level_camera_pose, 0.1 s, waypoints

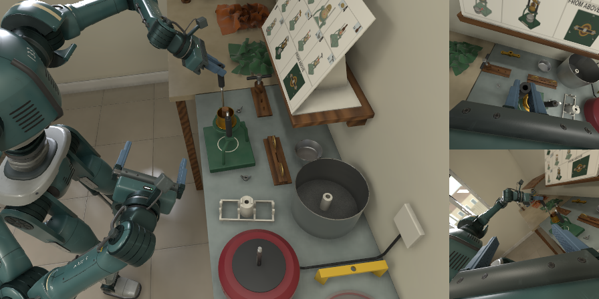R -178 561 425, 3 16 99, 90 43 -10, 110. L -49 651 817, 71 69 11, 16 0 -99, 18. Base. Camera 965, -5 79 61, 100 6 0
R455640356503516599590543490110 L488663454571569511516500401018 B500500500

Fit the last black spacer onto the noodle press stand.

L488665454571569511516500401000
